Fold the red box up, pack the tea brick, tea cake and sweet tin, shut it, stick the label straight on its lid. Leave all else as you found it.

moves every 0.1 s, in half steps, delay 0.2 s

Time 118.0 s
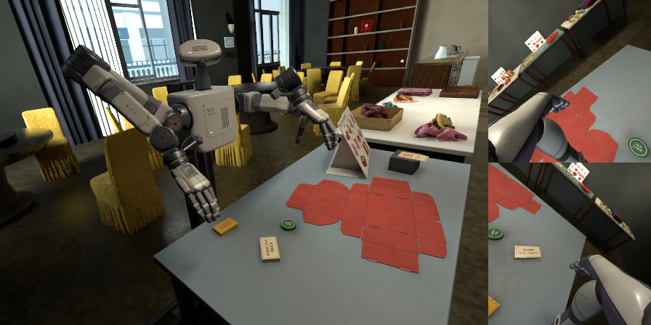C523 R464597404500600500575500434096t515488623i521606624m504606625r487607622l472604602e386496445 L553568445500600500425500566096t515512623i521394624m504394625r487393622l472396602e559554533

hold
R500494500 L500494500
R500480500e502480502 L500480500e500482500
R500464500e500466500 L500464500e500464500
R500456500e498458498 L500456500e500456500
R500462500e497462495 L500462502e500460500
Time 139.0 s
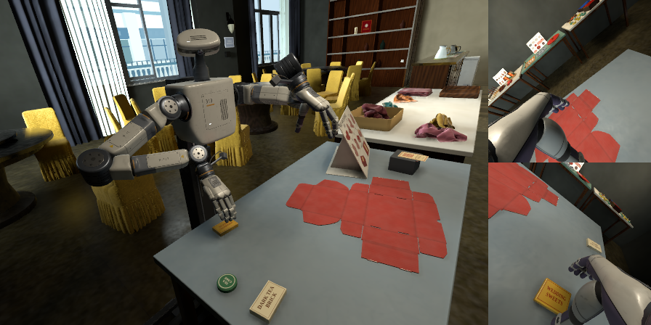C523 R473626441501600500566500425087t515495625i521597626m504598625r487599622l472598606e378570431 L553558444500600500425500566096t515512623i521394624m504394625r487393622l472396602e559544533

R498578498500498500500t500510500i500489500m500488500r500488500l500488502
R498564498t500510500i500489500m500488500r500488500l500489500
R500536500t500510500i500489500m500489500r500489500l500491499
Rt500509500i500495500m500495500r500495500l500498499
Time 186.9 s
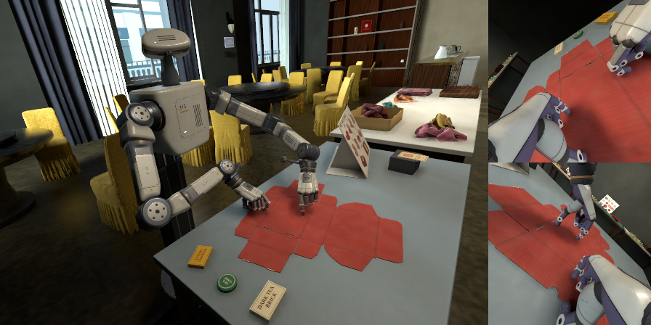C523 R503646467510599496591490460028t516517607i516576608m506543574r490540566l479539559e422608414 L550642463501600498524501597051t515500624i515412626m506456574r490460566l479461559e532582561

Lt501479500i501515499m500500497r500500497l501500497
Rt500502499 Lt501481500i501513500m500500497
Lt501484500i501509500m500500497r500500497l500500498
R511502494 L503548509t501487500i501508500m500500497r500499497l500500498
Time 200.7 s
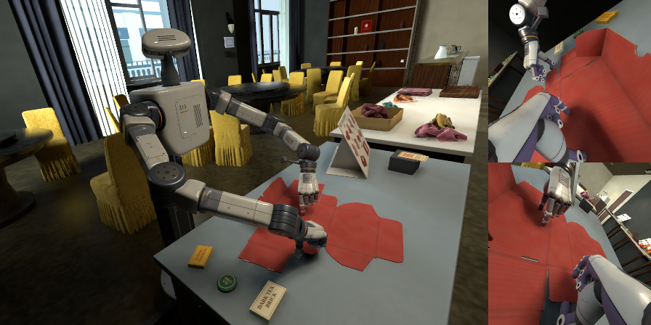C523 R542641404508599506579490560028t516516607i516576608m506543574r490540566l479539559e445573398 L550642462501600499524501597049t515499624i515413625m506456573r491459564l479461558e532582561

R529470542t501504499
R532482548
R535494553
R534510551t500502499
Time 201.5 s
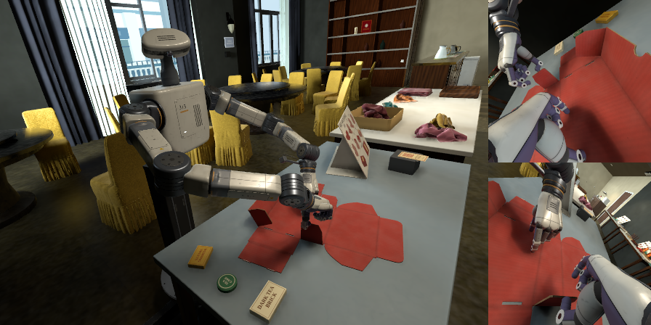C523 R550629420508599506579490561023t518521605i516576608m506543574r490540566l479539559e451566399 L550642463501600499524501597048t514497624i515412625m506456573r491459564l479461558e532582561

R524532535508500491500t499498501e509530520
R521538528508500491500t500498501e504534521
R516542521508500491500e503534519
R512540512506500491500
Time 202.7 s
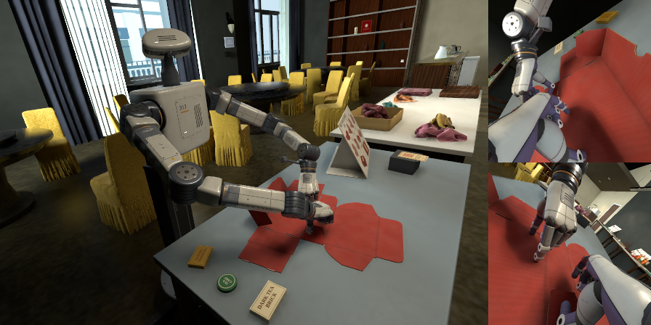C523 R557642433519597515577476559028t516517607i516576608m506543574r490540566l479539559e454578407 L550642463501600499524501597049t515498624i515412625m506456573r491459564l479461558e532582561

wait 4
Rt501500500
hold
R504506499
R504506501
hold
hold
hold
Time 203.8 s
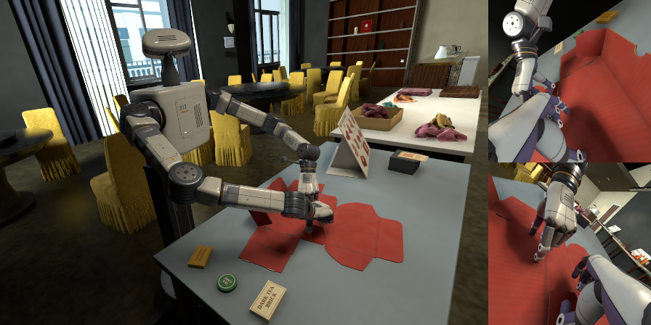C523 R557642433519597515577476559027t516518607i516576608m506543574r490540566l479539559e454578407 L550642463501600499524501597049t515498624i515412625m506456573r491459564l479461558e532582561

R503488492497500504500
R499468486495500507500
R494460475492500511500
R488466465491500515500t499500500
R485474457489500516500
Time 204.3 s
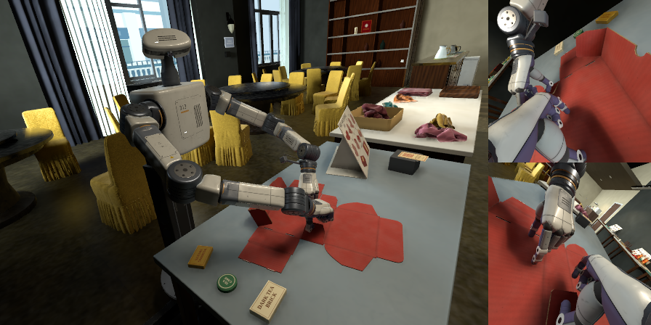C523 R556639432517598513577478560027t517518607i516576608m506543574r490540566l479539559e454575405 L550642463501600499524501597049t515498624i515412625m506456573r491459564l479461558e532582561

R482484452489500516500
R487496461492500513500
R493496470494500509500
R499472486e500466488
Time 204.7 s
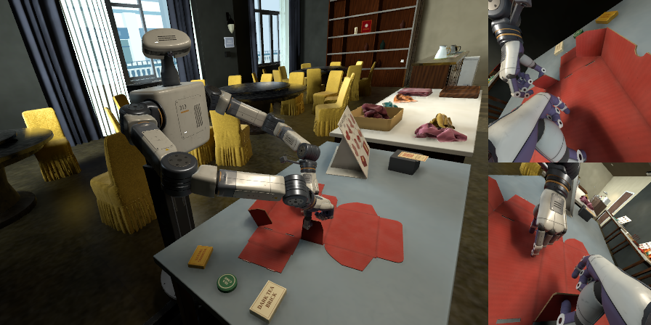C523 R552632423507600505579491561027t516518607i516576608m506543574r490540566l479539559e453567401 L550642463501600499524501597049t515498624i515412625m506456573r491459564l479461558e532582561

R499442492e493456481
R484434487
R460450476502498500500
R437476464502496500500
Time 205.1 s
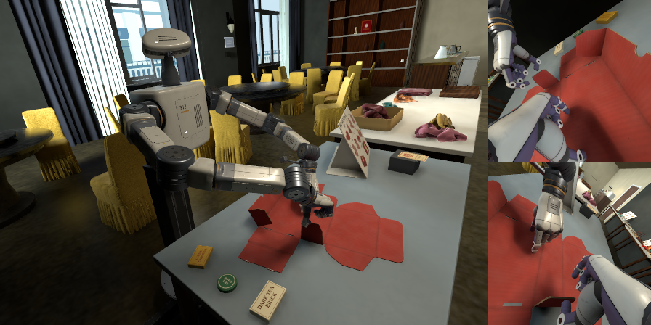C523 R550625420504600502579496561027t516518607i516576608m506543574r490540566l479539559e452561398 L550642463501600499524501597049t515498624i515412625m506456573r491459564l479461558e532582561

R422498458502496498500
R417510455504496499500
R417512455504496499500e415496466
R417512455504496499500
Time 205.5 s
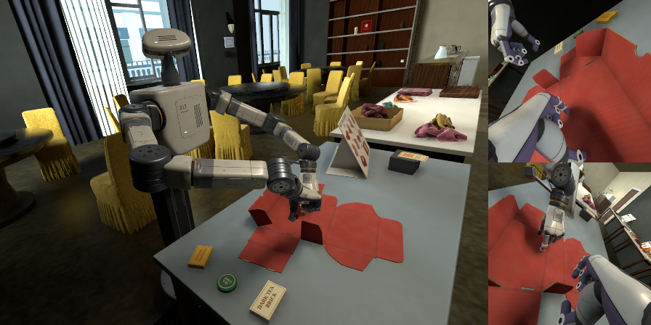C523 R536617413505600503578495562027t516518607i516576608m506543574r490540566l479539559e438557389 L550642463501600499524501597049t515498624i515412625m506456573r491459564l479461558e532582561

R416510456504496499500
R416512456504496499500
R420518457502496500500
R435538464502496500500
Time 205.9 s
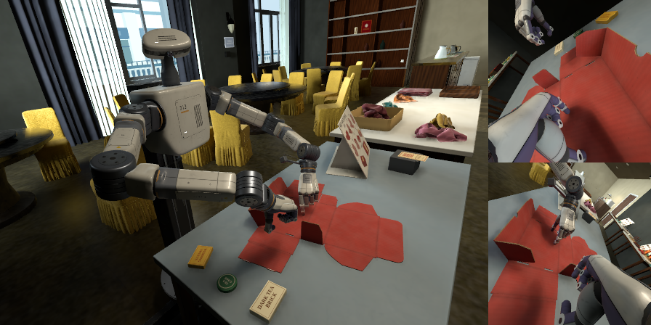C523 R520618406507600505576492564027t516518607i516576608m506543574r490540566l479539559e419557383 L550642463501600499524501597049t515498624i515412625m506456573r491459564l479461558e532582561

R454560473
R479576484502500500500
R497580491e509526506
R505554497
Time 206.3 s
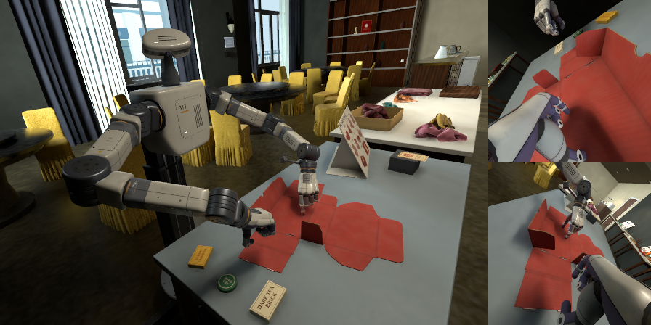C523 R502625398508599506574490566027t516518607i516576608m506543574r490540566l479539559e405559382 L550642463501600499524501597049t515498624i515412625m506456573r491459564l479461558e532582561

hold
R504506499
hold
R507508497
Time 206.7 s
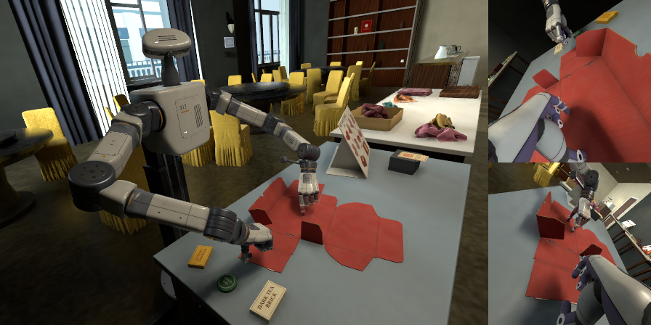C523 R501635397508599507575489566027t516518607i516576608m506543574r490540566l479539559e406563382 L550642463501600499524501597049t515498624i515412625m506456573r491459564l479461558e532582561

R507526497
R507546497
R505552497
R505546497
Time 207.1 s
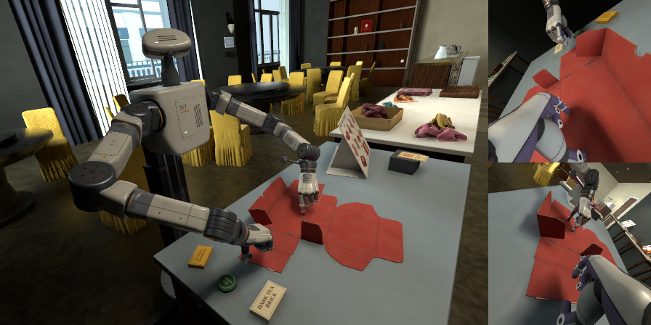C523 R501637397508599507575490566027t516518607i516576608m506543574r490540566l479539559e407563383 L550642463501600499524501597049t515498624i515412625m506456573r491459564l479461558e532582561

R505536497
R506526499
R509516506
R512514514
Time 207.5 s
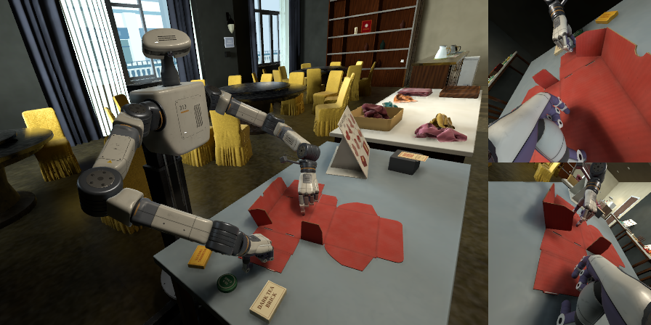C523 R501646397508599507575489566027t516518607i516576608m506543574r490540566l479539559e409568384 L550642463501600499524501597049t515498624i515412625m506456573r491459564l479461558e532582561

R515514517
R514514515t501500500
R510514510502498500500
hold
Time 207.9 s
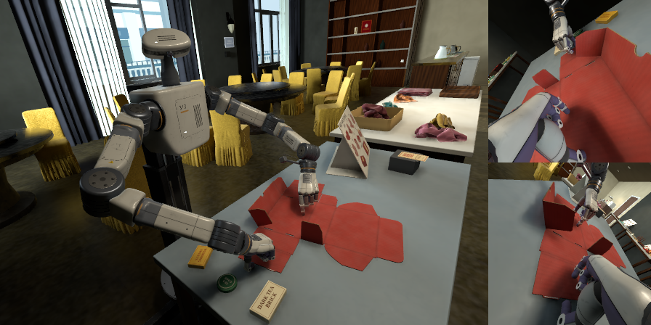C523 R503646399508599506575490566027t515518606i516576608m506543574r490540566l479539559e410568384 L550642463501600499524501597049t515498624i515412625m506456573r491459564l479461558e532582561

R505514505t502500500
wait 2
R507514507
R506514509t503500500
R506514509
hold
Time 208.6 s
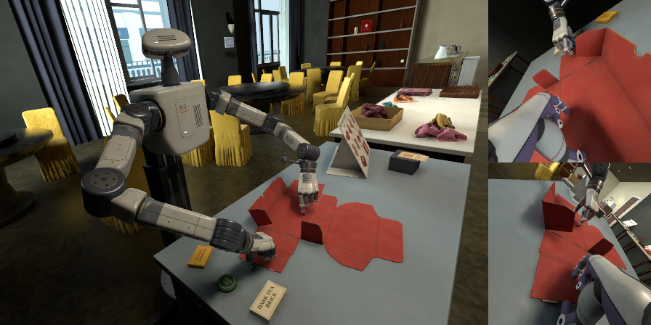C523 R503646400508600506574490566028t515517607i516576608m506543574r490540566l479539559e410569384 L550642463501600499524501597049t515498624i515412625m506456573r491459564l479461558e532582561

Rt503502499
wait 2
R505508507t503502499 L501540508
R505500507t504502499e500492498 L501538508
R507490507
R508480510
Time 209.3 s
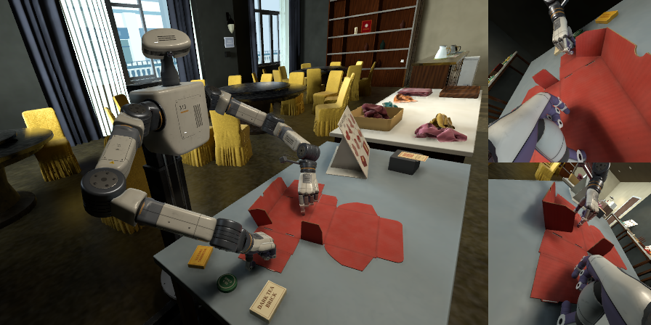C523 R503646400508600506574490566028t515517607i516576608m506543574r490540566l479539559e410569384 L550642463501600499524501597049t515498624i515412625m506456573r491459564l479461558e532582561

R510472514
R511470516
R515468521
R516472523t503503498
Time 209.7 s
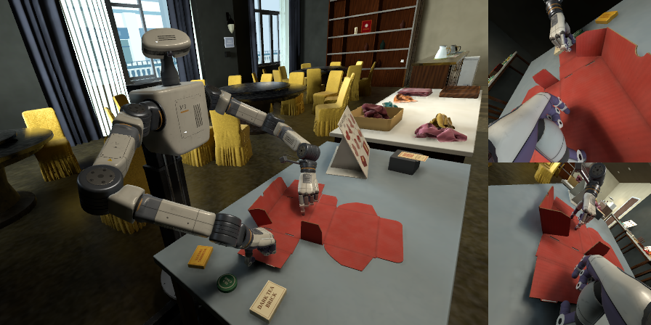C523 R503641400508599506574490566028t516517607i516576608m506543574r490540566l479539559e410566384 L550642463501600499524501597049t515498624i515412625m506456573r491459564l479461558e532582562

R516476525
R515484521
R505492505509500496500t502503499
R494502487515500486500
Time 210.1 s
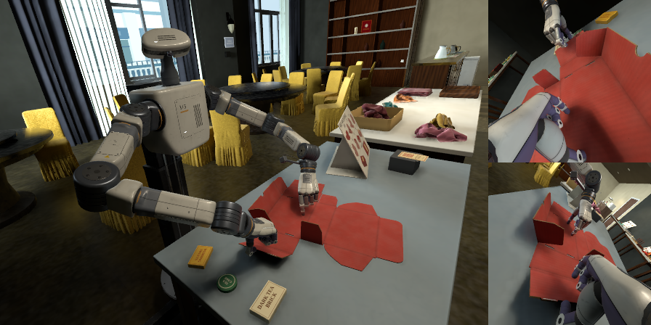C523 R505634403508599506574490566027t517517606i516576608m506543574r490540566l479539559e409563383 L550642463501600499524501597049t515498624i515412625m506456573r491459564l479461558e532582562

R485522469515502482500
R483542460515502482500t498498501
R491558472515500486500
R500562490512500490500e506540513 L501536506
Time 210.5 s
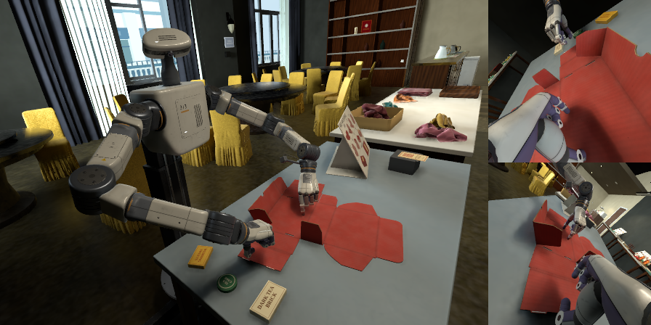C523 R503636400518597515573477565025t518520606i516576608m506543574r490540566l479539559e405566383 L550642463501600499524501597048t515497624i515411625m506456573r491459564l479461558e532582561

R514542515t499499500e513524508
R521514528500500498500e509508504
R521492530502500498500e506498499
R517474528505500497500
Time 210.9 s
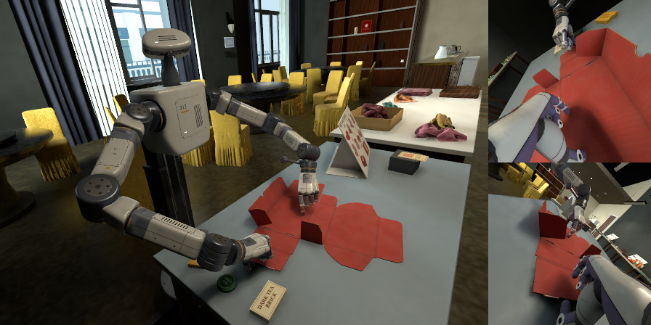C523 R503644400524595521571468563027t516517607i516576608m506543574r490540566l479539559e405573386 L550642463501600499524501597048t515498624i515412625m506456573r491459564l479461558e532582561

R521454532507500495500
R523440539507498493500t502504499
R527436539507498493500t503504499 Lt501496501
R529438544509498494500t503505499
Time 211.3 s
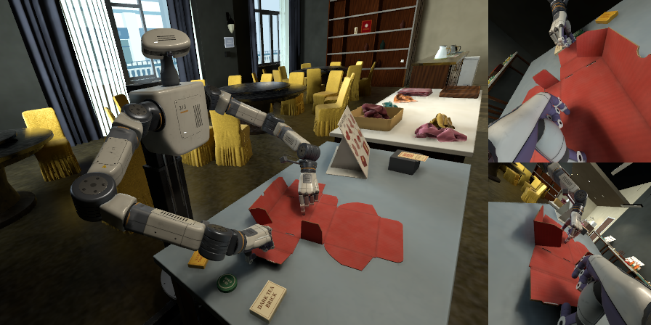C523 R505637403527594523570465562030t514515607i516576608m506543574r490540566l479539559e404571385 L550642463501600498524501597050t514500624i515414625m506456573r491459564l479461558e532582562

R530442546509500494500
R528446546507500493500t502502499e505484495
R532450548
R534460551
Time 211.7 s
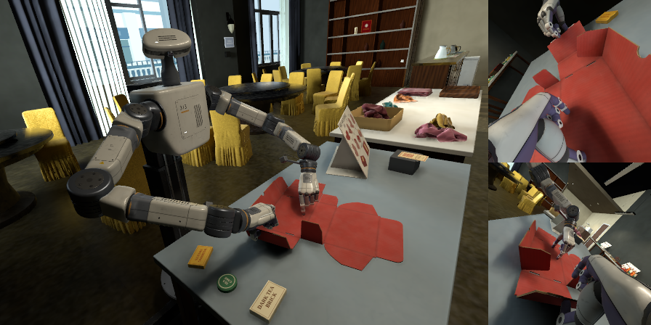C523 R510623413531591528568458560027t517518606i516576608m506543574r490540566l479539559e403568384 L551642463501600499524501597049t514499624i515413625m506456573r491459564l479461558e532582562

R536468557499502504500
R538476560497502508500t500500501
R538484560492500509500e553466497
R538492558490500512500t499499501
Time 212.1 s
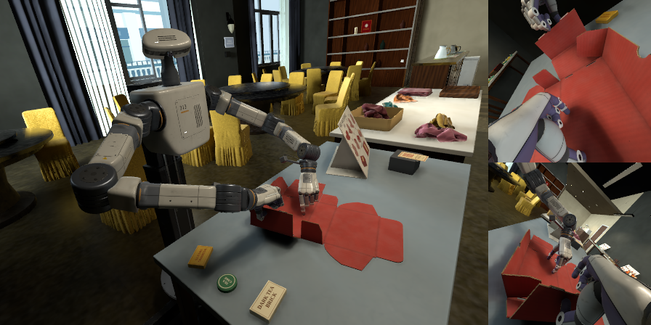C523 R516614424531591528568458560025t517519606i516576608m506543574r490540566l479539559e408564383 L551642463501600499524501597049t514499624i515413625m506456573r491459564l479461558e532582562

R536500551487500514500
R533504544487500514500
R522506526492500509500t499499500
hold
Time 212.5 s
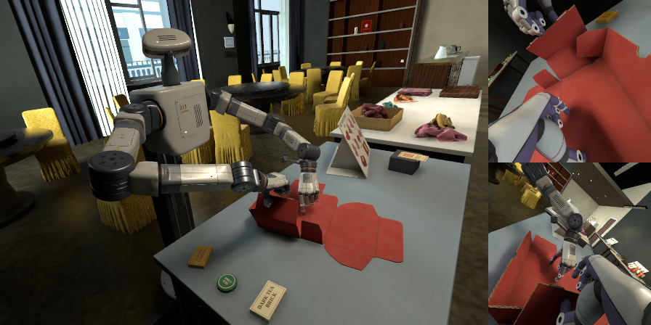C523 R522612436523595520571469563026t516519606i516576608m506543574r490540566l479539559e420557383 L551642463501600499524501597049t514499624i515413625m506456573r491459564l479461558e532582561

Rt500499500
R505504497
hold
Rt500497501i500502500 Lt501495500i500499499
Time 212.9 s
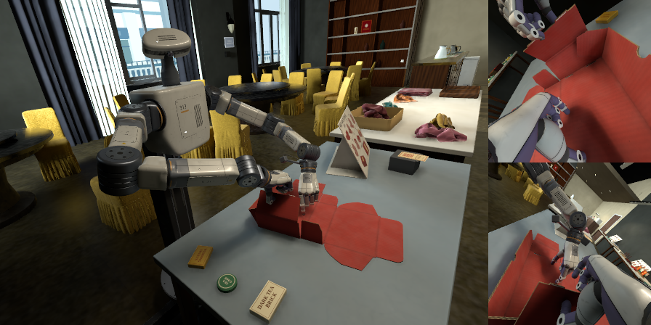C523 R524612438521596518572472564027t516518606i516576608m506543574r490540566l479539559e425554384 L550642463501600499524501597049t514499624i515413625m506456573r491459564l479461558e532582562

R494498477502500498500t500490511i499511514 L497510506t502484500i501510499m500500499
R479492449505500497500t499485517i499512517 L497472506t502468498i502525497m500500497r499500498l500499498e512478512
R461486424507500493500t498487515 L503432505500500502500t504456492i504540491r499500497
R450480414507500493500t499496508i500504505e423508490 L513406506498498502500t503466491i503530490m500500497l501500497
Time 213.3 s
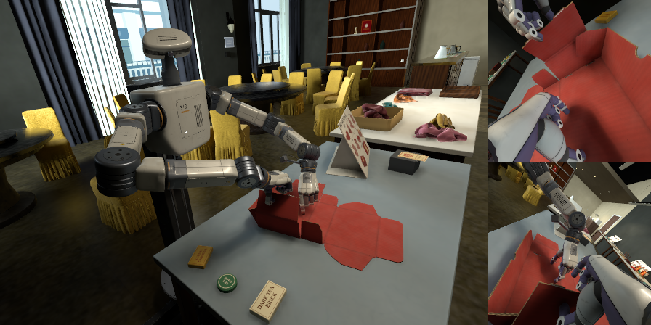C523 R523612435521596519572471564038t516511613i515584617m506543574r490540566l479539559e423555383 L550642464500600500524499597040t514492624i515417624m506456572r491459564l479461558e532582562

R446476407505500495500t500503502e426498493 L537426523496494501500t499526501i498474501m501500500r500500499l501500500
R462484430t502502501e454492496 L546464527496494501500t499532500i498474492m500500505r500500504l500501504
R486496467500500500500t501500500e482496499 L531494518t499523491i499481489
Re500500500 Lt500502484
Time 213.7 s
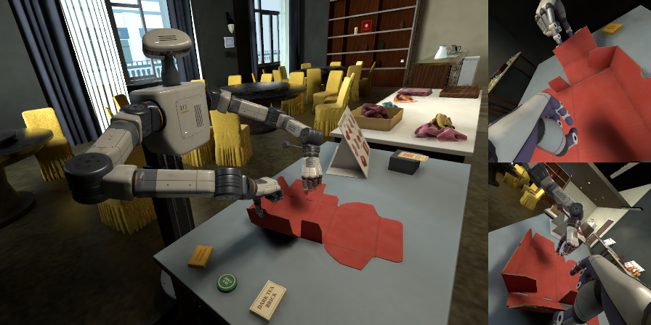C523 R514608420525594523570466562049t515503625i515591625m506543574r490540566l479539559e408556381 L553627465500600499522501598000t517463620i517443619m506456569r490460562l479460556e536575566

Rt499499499 Lt499499491
Lt500497495i500501499
R496498497 L500498500t501489497i502509497m500500498r500500498l501500498
R488494486 L517496509498498500500t500498499i500502499m500500499r500501500l501500500
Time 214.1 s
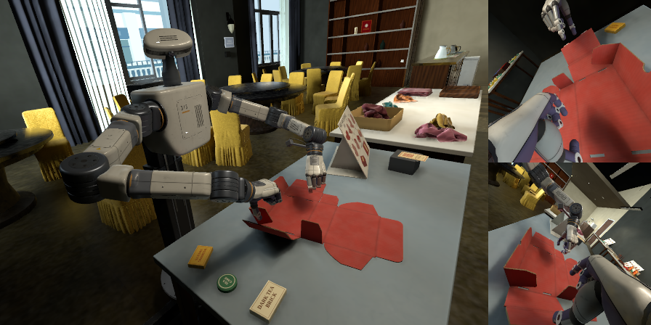C523 R512607416525594523570466562049t515503625i515591626m506543574r490540566l479539559e405556381 L557626468499600498521502598030t515485609i516424608m506456574r490459566l478461560e536574567

R482488474 L535494521496494499500t500501498i499498500m500500501r500500501
R500480502495494503500 L563494536494490499500t500504499m500500501r500500501l500500501
R527476543488488508500 L583496547494488501500
R550486574483486513500 L596504556491486503500i500499500
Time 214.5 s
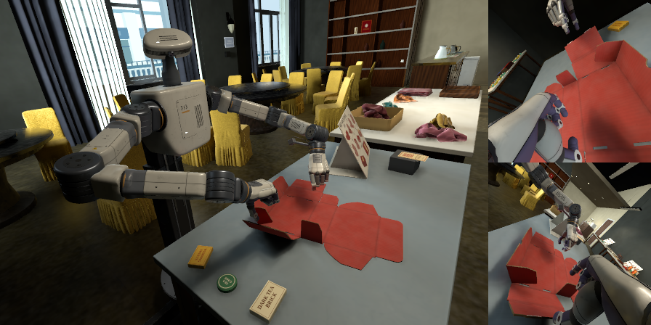C523 R510605412525594523570466563050t515503624i515591626m506543574r490540566l479539559e403555381 L562625470500600496518504598025t516482607i516426607m506457574r490460566l479461560e536574569

R560500586483484517500e606478511 L592516553491486503500
R561508590483482517500e613472518 L565544536494490501500
R559508588481482515500 L532566516
R556514585481484513500 L509554504
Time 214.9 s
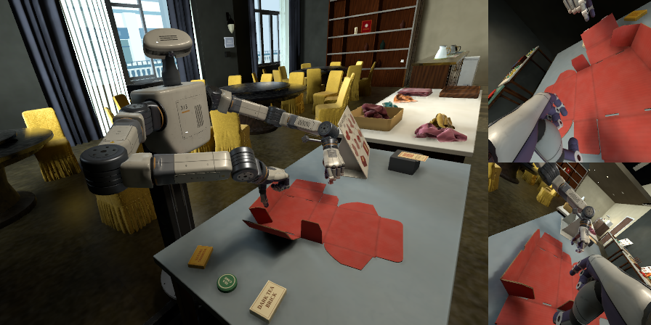C523 R520603428513598514565481574050t515503624i515591626m506543574r490540566l479539559e418552382 L581626481499600490508510599027t516482606i516424607m506456574r490460566l479461560e535574572

R553524579483484513500 L502522500
R538548560488488510500
R524568537493492507500e551520532
R509582516
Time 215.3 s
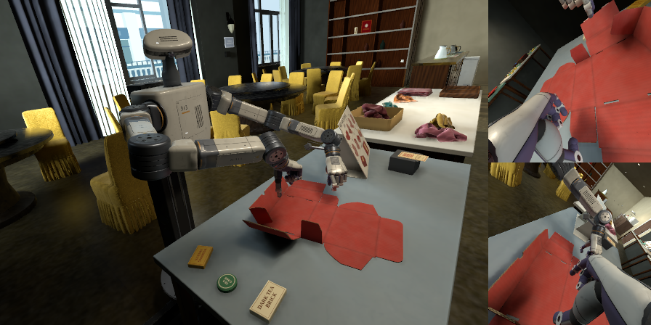C523 R531608445502600503557497582050t515503624i515591626m506543574r490540566l479539559e442548389 L584635482499599490508511599027t516482606i516424607m506456574r490460566l479461560e534579569

R503584505
R500588500
R500582498e506544513
R500554500e504524509
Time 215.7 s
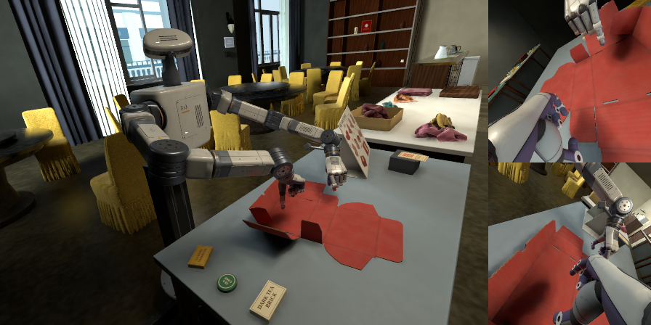C523 R533625448500600501555500584050t515503624i515591626m506543574r490540566l479539559e449555395 L583635482499599490508510599027t516482606i516424607m506456574r490460566l479461560e534578569

R500520500
L500500500
hold
hold
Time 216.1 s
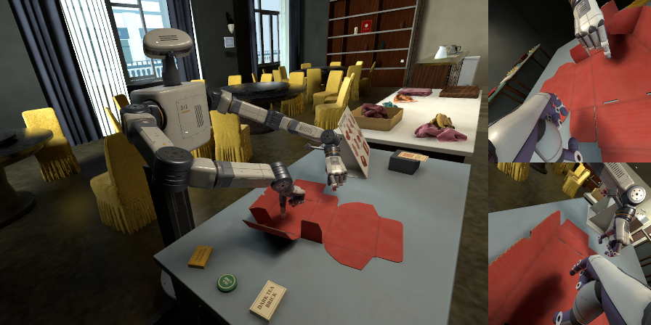C523 R533634448500600501555500584050t515503624i515591626m506543574r490540566l479539559e450561397 L584635482499599490508510599027t516482606i516424607m506456574r490460566l479461560e534578569

hold
R500498500
R498494502
R496494501
hold
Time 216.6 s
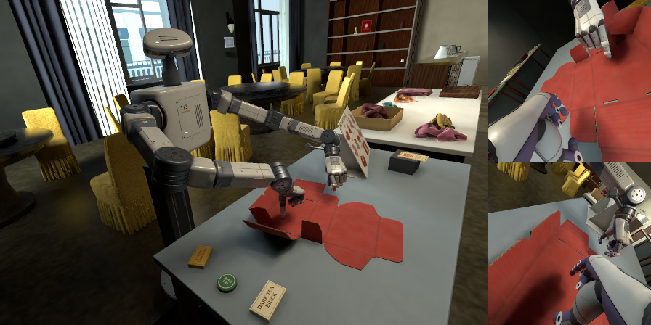C523 R533634448500600501555500584050t515503624i515591626m506543574r490540566l479539559e450561397 L584635482499599490508510599027t516482606i516424607m506456574r490460566l479461560e534578569

hold
hold
R507526507498502502500 L504522503500502500500
R512550512 L508544503
R510552510500502502500 L509550504500502500500
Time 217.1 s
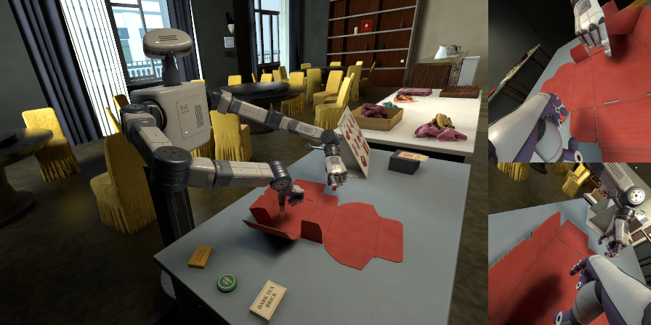C523 R532633448500600500555500584050t515503624i515591626m506543574r490540566l479539559e450560396 L584635482499599490508510599027t516482606i516424607m506456574r490460566l479461560e534578569

R506538503 L508542501500502500500
R500530500 L502532500500502500500
R496534499 L498522498
R496534499 L499512492
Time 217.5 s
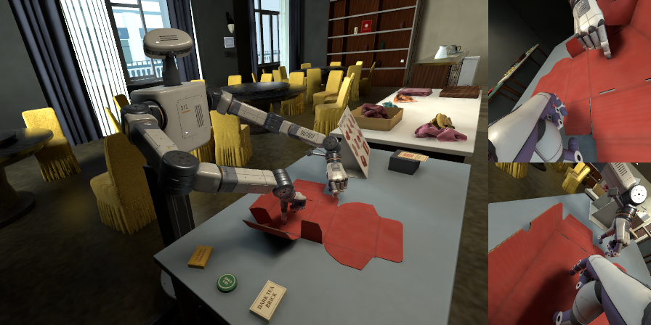C523 R534642450499600500556500583049t515503624i515590626m506543574r490540566l479539559e452566400 L585644483499599490509510599027t516482606i516424607m506456574r490460566l479461560e532582565

R496534497497500504500 L499508484
Rt501502501 L495506481e503496496
Ri500503500 L495506483
L497506485t501500500
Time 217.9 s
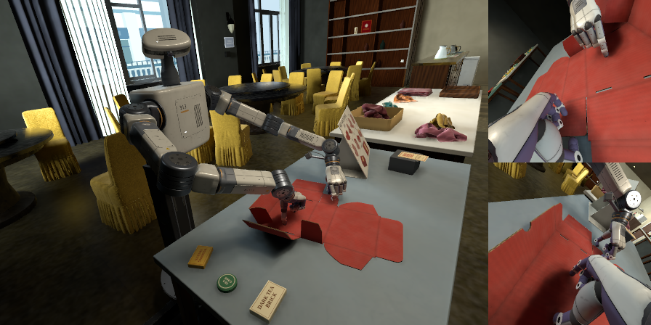C523 R534642450501600501556499583050t514501624i515589626m506543574r490540566l479539559e452567400 L584646482499599489510511599027t516482606i516424607m506456574r490460566l479461560e532583562

hold
Rt501503500i500504499
Rt501504500i500505499 Lt502498499
Lt502497499
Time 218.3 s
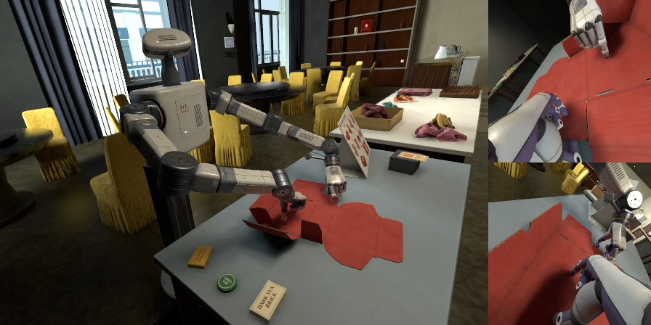C523 R534642450501600501556499583050t515501624i515589626m506543574r490540566l479539559e452567400 L583646481500599490510510599029t515484607i516424607m506456574r490460566l479461560e532582562

Rt501504501 L500502490t503497499
Ri500505500 L500496490
Rt501504501 L500488490t503496499
L498482489t503496498
Rt501505500i500505500 L496476487
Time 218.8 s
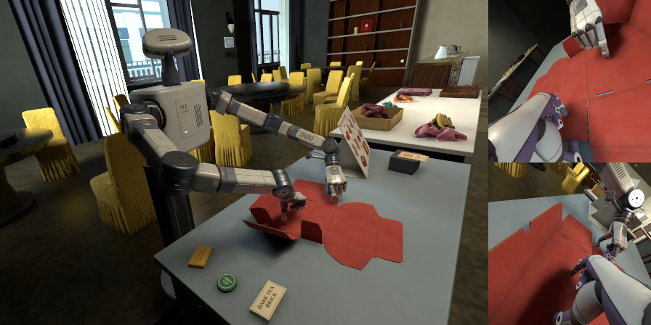C523 R534642450500600500556500583050t515502624i515589625m506543574r490540566l479539559e452566400 L583646481500599490510510599029t515484607i516424607m506456574r490460566l479461560e532582562

L495472483t503496498
Ri500506500 L492468476t503496498
L489464470
Rt501505501 L482466462
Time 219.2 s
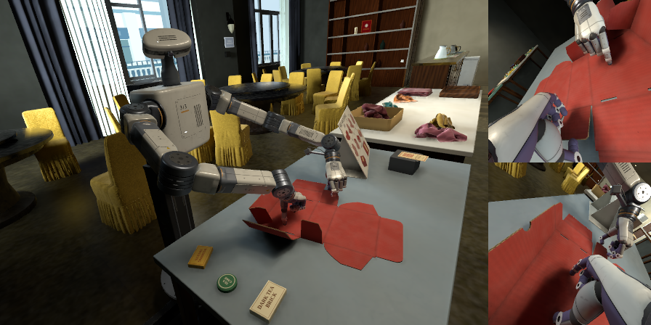C523 R534642450500600500556500583049t515502624i515590625m506543574r490540566l479539559e452566400 L583639480500599490510510599028t516483607i516424607m506456574r490460566l479461560e533580564

L480472456
Ri500505500 L477480449
L475492447e504492480
L475504449t501501500
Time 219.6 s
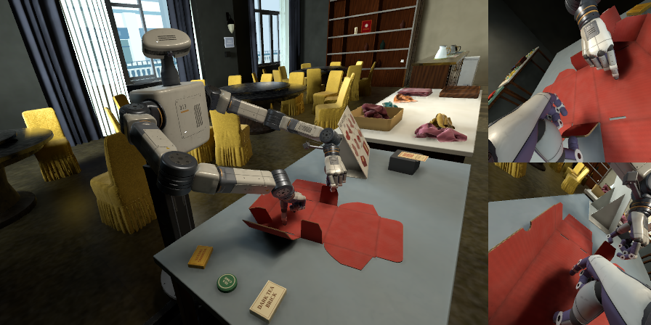C523 R534642450500600500556500583049t515503624i515591625m506543574r490540566l479539559e452567400 L579630473500599490510510599025t517480605i516424607m506456574r490460566l479461560e534577564

L478516451t500502501
L478524453498500502500t500503501
L479530458496500501500t499504501
L481528458491500503500t499503501
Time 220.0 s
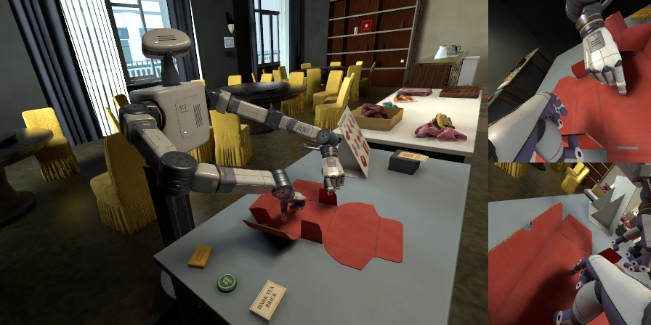C523 R534642450500600500556500583049t515504625i515591626m506543574r490540566l479539559e452566400 L573629463499599490510510599024t518480605i516424607m506456574r490460566l479461560e535576559

Ri499505500 L483532460487500502500
Rt501503500 L486538467487500502500
L490542476489500502500t499501500
L497540483490500500500
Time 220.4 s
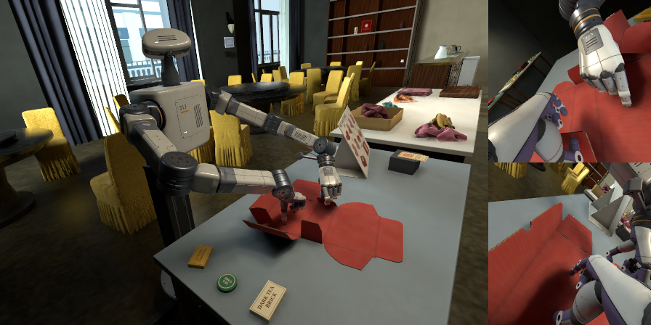C523 R534642450500600500556500583048t515503625i515591626m506543574r490540566l479539559e452566400 L568635455498599483510517598028t517483607i516424607m506456574r490460566l479461560e532580554

Rt500508500i500496500m500500499r500500499l500500499 L502534490492500501500t499500500
Rt501515500i501488500m500500497r500500497l500500498 L503522494494498501500
Rt501521500i501482500l501500497
Rt501520500i501484500m500500497r500500497
